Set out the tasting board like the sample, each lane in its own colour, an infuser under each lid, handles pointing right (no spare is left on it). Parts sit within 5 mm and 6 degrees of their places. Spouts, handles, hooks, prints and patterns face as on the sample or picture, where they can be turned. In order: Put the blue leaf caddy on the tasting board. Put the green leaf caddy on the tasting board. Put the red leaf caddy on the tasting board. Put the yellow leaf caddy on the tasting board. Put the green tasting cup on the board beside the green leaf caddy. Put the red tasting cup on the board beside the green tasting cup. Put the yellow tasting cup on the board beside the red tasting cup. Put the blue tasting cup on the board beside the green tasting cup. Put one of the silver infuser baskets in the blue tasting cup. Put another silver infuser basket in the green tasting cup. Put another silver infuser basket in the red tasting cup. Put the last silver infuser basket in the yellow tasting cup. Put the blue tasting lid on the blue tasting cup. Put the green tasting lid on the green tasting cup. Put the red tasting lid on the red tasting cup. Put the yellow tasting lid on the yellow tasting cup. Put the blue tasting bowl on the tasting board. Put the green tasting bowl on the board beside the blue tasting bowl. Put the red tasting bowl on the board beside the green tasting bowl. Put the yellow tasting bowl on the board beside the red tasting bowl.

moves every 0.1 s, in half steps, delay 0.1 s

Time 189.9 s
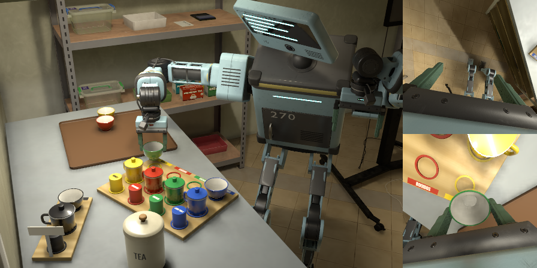C528 R457706604500600501400500501077e454654681 L614654540500600500406500533110e687623541

R575498424
R575498424
R575500424
R577500424e493476396 Le502500500
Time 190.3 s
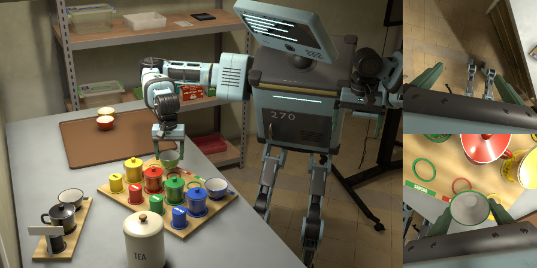C528 R473706587500600501400500501077e449647660 L614654540500600500406500533110e687623541

R575500426
R570504433
R560504440
R542502456
